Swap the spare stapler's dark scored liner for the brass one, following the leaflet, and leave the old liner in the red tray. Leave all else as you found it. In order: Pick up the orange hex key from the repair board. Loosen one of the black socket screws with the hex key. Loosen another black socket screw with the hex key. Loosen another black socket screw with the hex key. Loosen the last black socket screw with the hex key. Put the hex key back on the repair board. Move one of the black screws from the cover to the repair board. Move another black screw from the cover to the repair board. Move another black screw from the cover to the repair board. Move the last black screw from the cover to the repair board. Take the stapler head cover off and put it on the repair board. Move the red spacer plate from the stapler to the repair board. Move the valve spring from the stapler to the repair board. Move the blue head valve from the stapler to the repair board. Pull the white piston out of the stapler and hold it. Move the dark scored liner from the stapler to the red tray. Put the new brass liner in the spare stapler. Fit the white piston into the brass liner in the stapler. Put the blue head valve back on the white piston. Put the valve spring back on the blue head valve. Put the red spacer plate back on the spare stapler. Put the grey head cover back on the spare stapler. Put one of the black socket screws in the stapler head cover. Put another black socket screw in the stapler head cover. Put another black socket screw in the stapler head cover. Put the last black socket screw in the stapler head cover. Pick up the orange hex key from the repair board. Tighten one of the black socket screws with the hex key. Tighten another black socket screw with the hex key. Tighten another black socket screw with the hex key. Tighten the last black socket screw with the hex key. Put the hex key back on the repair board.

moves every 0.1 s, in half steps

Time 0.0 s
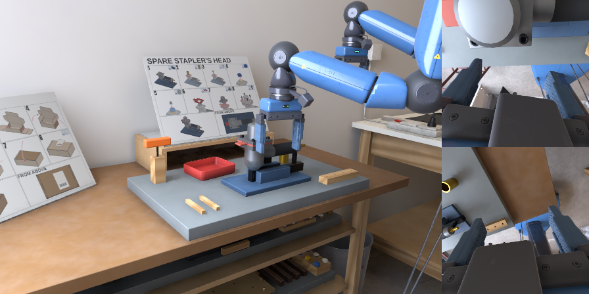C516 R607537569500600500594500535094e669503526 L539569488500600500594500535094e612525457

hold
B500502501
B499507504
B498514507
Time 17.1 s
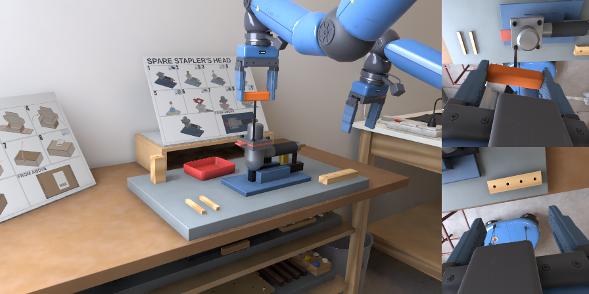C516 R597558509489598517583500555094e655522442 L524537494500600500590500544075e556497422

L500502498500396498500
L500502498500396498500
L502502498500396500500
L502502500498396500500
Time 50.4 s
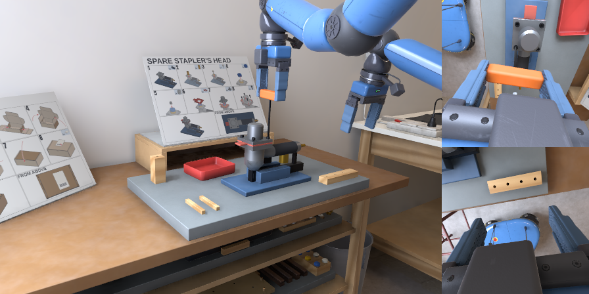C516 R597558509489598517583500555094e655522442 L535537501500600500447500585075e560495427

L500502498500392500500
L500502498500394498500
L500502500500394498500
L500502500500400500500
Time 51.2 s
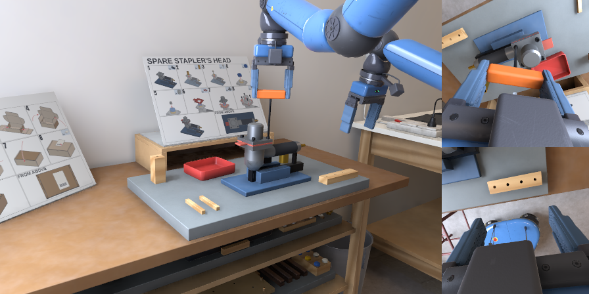C516 R596558509489598516583500555094e655522442 L535536501500600500400500506075e560495427

L502494498500602500500
L500498496500606500500
L500500498500604500500
L500500500500604500500
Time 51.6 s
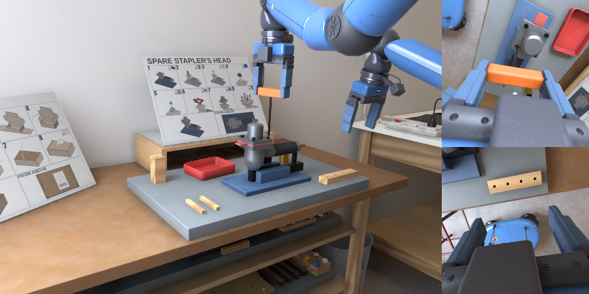C516 R597558509489598517583500555094e655522442 L535535500500600500435500576075e560495427

L500500500500604500500
L500500500500604500500
L500498498500606500500
L500498498500606500500
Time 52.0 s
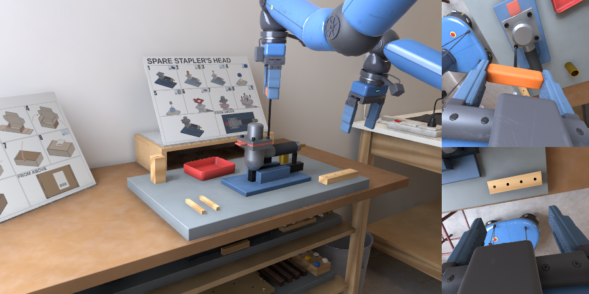C516 R597558509489598517583500555094e655522442 L535535501500600500511500599075e560494427

L500498500500604500500
L500498500500604502500
L500500500500604502500
L500500500500606500500
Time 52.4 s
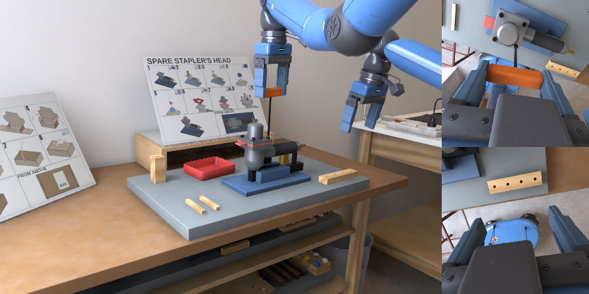C516 R597558509489598517583500555094e655522442 L535535501500600500579500561075e560495427

L500498500500604500500
L500498498500604500500
L500500498500606500500
L500500500500604500500
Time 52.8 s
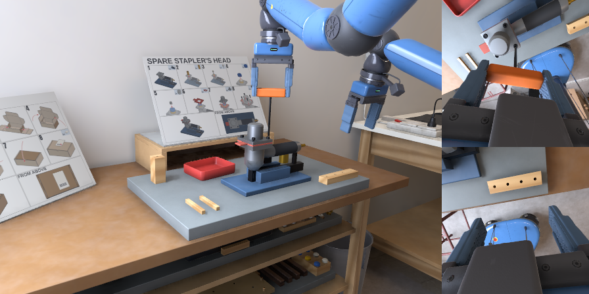C516 R597558509489598517583500555094e655522442 L535535500500600500599500484075e560495427

L500500500500604502500
L500498500500606502500
L500498500500606500500
L500498502500604500500
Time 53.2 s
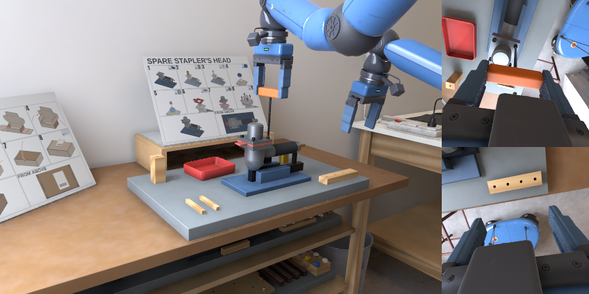C516 R597558509489598517583500555094e655522442 L534535501500600500556500417075e560494427

L500500500500604500500
L502500500500606500500
L502498500500604500500
L500500500500598502500
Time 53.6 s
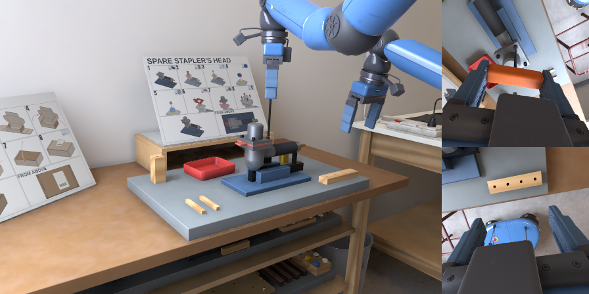C516 R597558509489598517583500555094e655522442 L535535501500600500478500402075e560494427

L500504500500560502500
L502508498500518500500
L500508498
L500506498500500500500
